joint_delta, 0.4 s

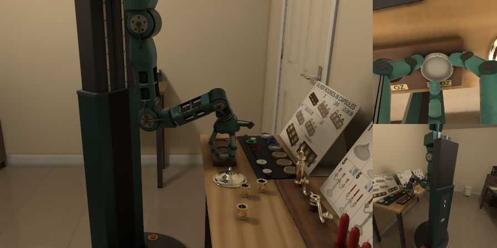R joints -23 -3 120 36 -96 125, 324 174 37, 0 0 -100, -2 -100 0, 45, tips 0 -28 152, 29 17 152, -27 15 152. Torso joints 672. Base. Camera 968 -994 602, -55 77 -32, 81 58 0

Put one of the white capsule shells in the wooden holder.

R500500506501496503505t500497500i502502500m497501500 B500500500
